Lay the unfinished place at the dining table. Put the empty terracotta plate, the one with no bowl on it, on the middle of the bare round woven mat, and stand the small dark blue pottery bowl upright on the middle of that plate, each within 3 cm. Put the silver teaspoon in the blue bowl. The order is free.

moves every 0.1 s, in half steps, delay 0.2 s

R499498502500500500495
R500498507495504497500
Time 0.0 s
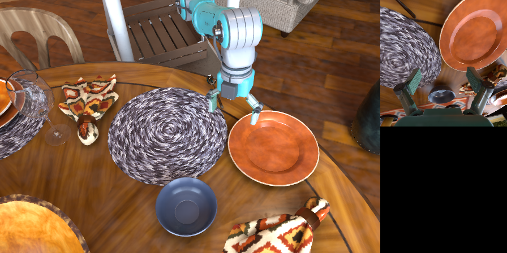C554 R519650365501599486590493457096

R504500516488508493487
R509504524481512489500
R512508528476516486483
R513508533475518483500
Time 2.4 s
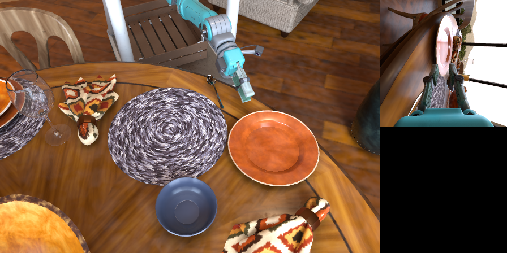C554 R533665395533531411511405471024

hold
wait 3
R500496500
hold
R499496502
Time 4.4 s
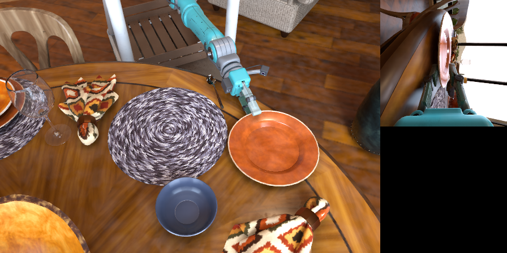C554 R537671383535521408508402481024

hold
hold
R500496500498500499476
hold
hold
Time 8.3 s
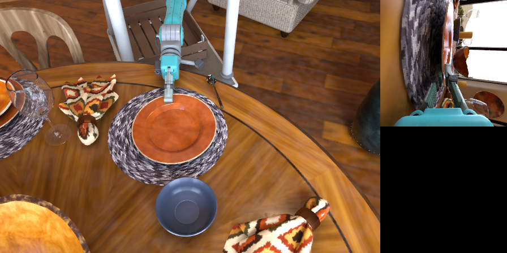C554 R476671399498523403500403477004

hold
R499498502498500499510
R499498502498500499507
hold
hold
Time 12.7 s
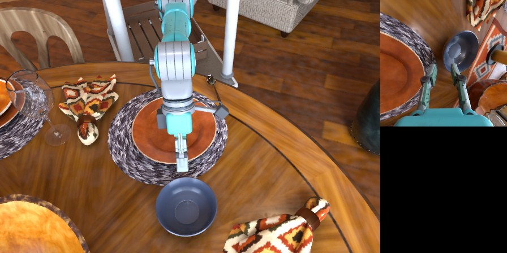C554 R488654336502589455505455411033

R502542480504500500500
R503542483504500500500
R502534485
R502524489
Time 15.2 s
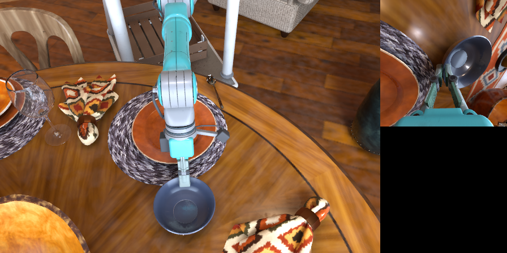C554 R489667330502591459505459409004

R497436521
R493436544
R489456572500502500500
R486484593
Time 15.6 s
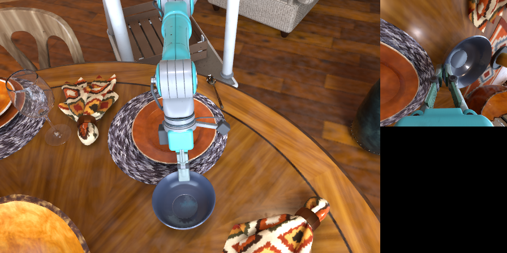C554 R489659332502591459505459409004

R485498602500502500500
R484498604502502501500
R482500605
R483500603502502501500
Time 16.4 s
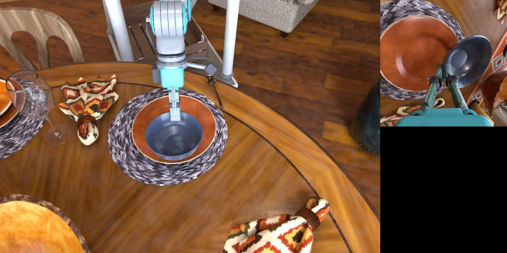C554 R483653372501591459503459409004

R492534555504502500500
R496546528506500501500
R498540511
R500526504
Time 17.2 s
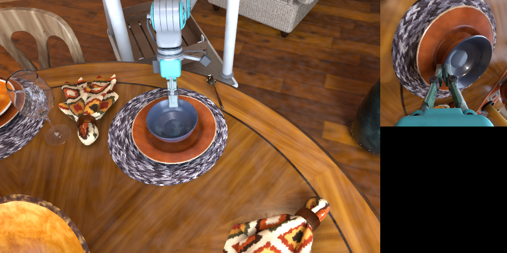C554 R480664390500593463502463407004

hold
hold
R499498502
hold
hold
hold
R501498503500500500518
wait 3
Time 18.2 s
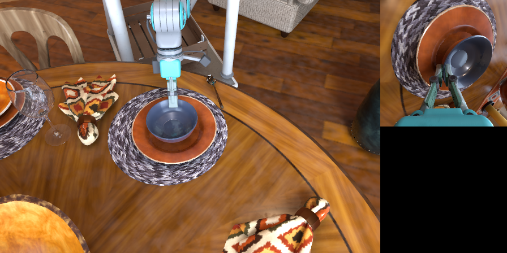C554 R480665390500593464502464407004

hold
hold
hold
hold
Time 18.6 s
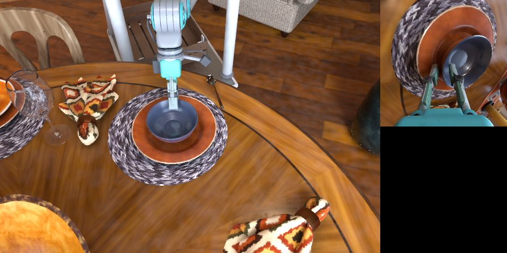C554 R480665390500593463502463407024

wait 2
R499478509496500500500
R500458516492502498500
R505448524491506495500
R513450526492514493500
R524466523497522489500
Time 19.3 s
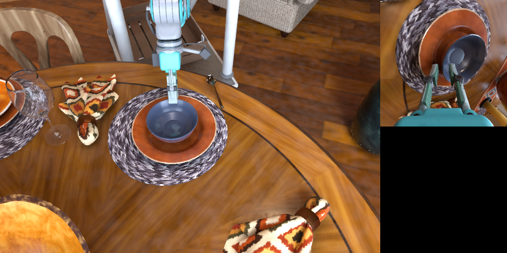C554 R481659392501592460500460408024

R530488520502528485500
R534498517504530484500
R532500516504532484500
R532500516503532483500
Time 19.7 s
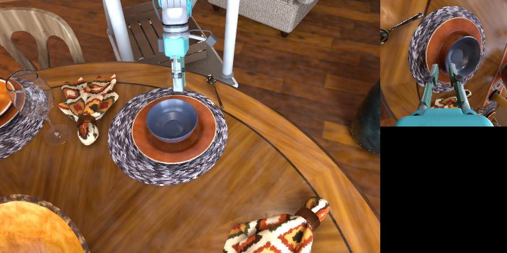C554 R485654396502591458484459410024

R532500516504532481500
R534500517505530482500
R532500516504530484500
R532500516504532484500
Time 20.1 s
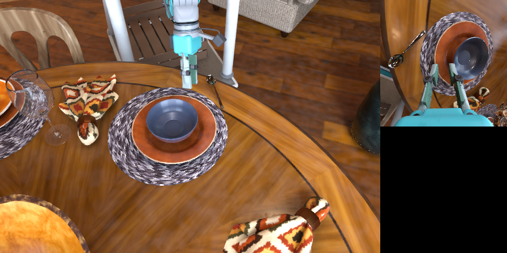C554 R493654400503592460454466418024

R532498516504532484500
R532498516504530484500
R532500516504530484500
R532500516506532485500
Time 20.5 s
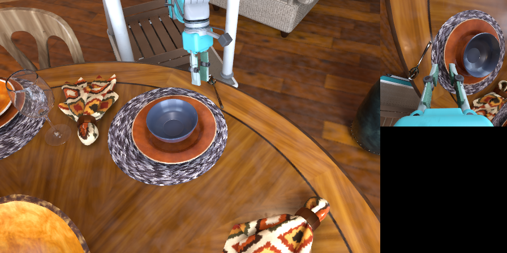C554 R501654403505592462433475430024

R532500516506532485500
R529504514504532484500
R527508513504532484500
R521516512506532485500
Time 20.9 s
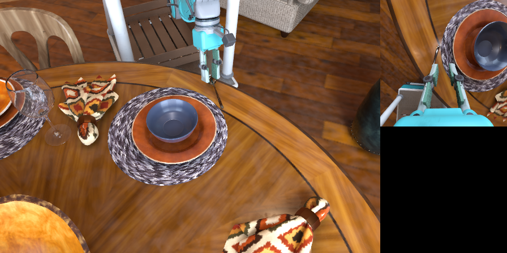C554 R507655406506593464417485446024

R516524509505530487500
R509526505504524489500
R502522504504516493500
R499510502502508497500
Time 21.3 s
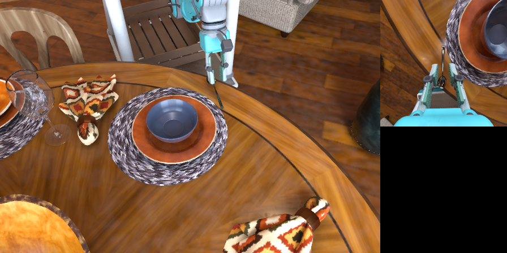C554 R512660408508594466405497469024

hold
R499498502
hold
R499500502
R501516498
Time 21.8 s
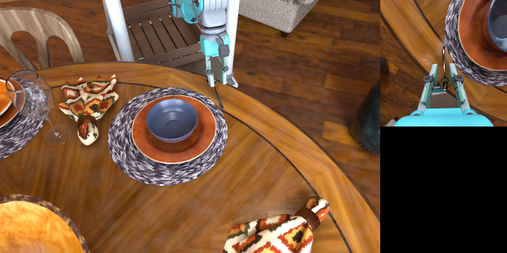C554 R512662408508594467403500474024

R501532494
R501538494
R500536496
R499532497
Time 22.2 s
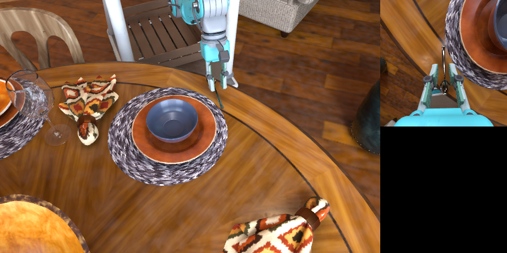C554 R512667407508594467403500474024

R498524499
R500512500
hold
R499500502500500500490
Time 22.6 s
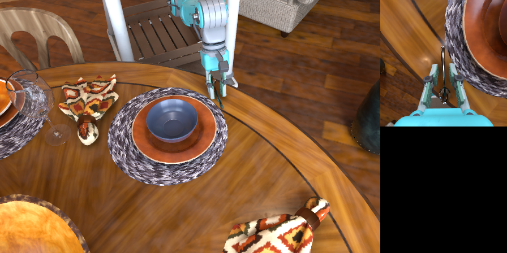C554 R512674406508594467403500474024

R499500502500500500490
R499500502500500500490
hold
hold
R499500502500500500483
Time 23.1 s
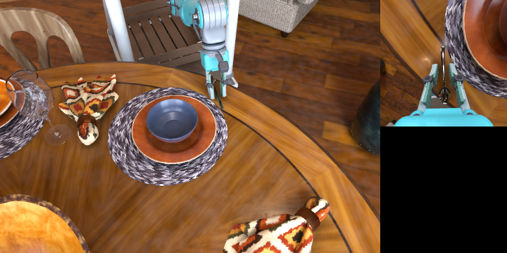C554 R512674406509594467403500474022

hold
hold
hold
hold
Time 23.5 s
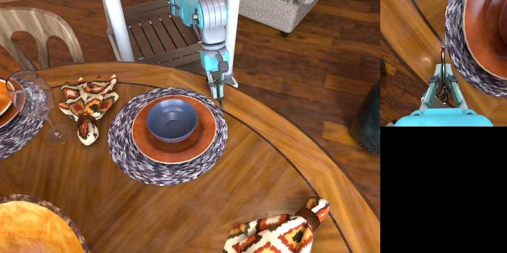C554 R512674406509594467403500474006

R498478499496502500500
R498452496494504499500
R496426495491504499500
R492412491488504500500
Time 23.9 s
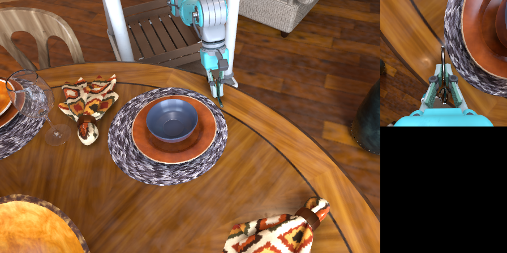C554 R512671406509593465403500475006

R478414474485506498500
R464428454481508496500
R449456436480508498500
R440480424479508497500
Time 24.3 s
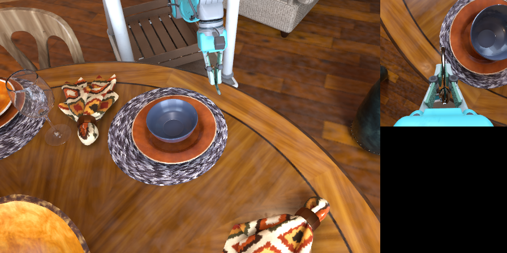C554 R509653402508590456402499479006

R434494418479508497500
R434496418479508497500
R434494418477508496500
R435496421477508496500
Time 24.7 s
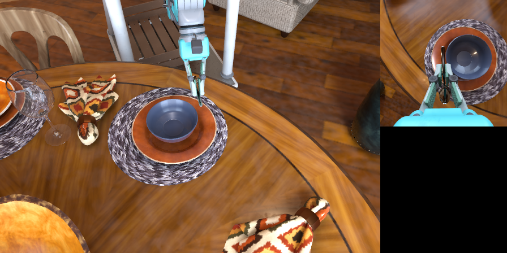C554 R496650385507582443401498485006

R443508430481508496500
R453522445488506498500
R472538468496504500500
R490548490503502499500
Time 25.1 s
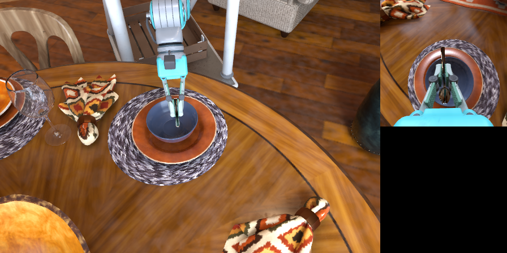C554 R483651368506574433400500491006

R499544502
R501530503
R501514503
R501504503502500501500
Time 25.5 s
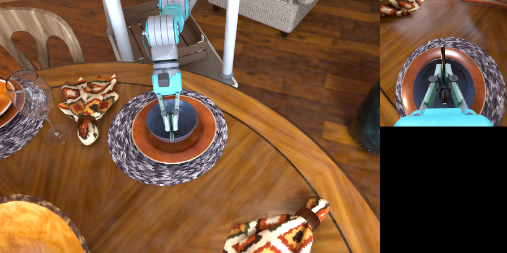C554 R480660366506574433400500492006

R499498502
hold
R499498502500500500514
hold
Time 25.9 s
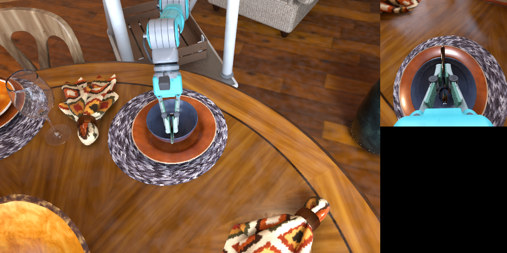C554 R480662365505574433400500492006

hold
hold
R500494504
R500478512
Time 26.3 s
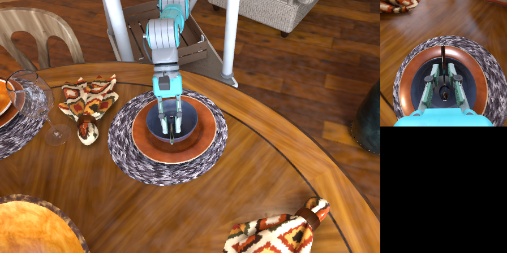C554 R480662365505575434400500492020

R500462521500500500516
R496450535506500501500
R495444548514500503532
R498442556520502505500
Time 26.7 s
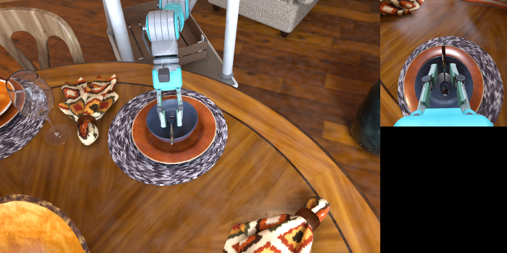C554 R480656369505575434400500492035

R498448559525502505526
R500460548522500506500
R499472534516500504500
R499486518
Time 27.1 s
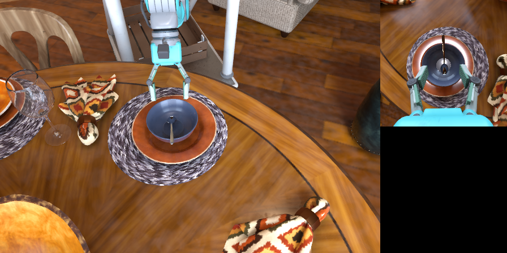C554 R480645380502584445400497492070

hold
hold
hold
hold
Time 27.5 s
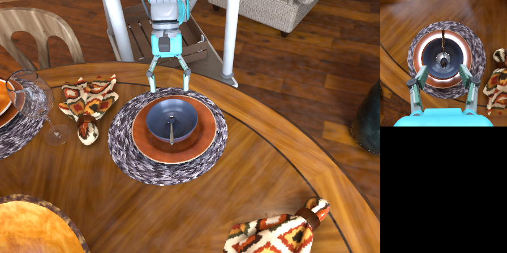C554 R480643383501586450400496492070

hold
hold
hold
hold
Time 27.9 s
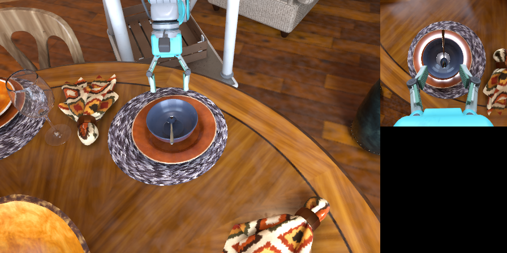C554 R480643383501586450400496492070

hold
hold
hold
hold
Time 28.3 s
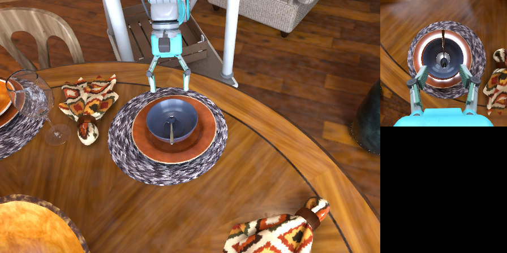C554 R480643383501586450400496492070

done
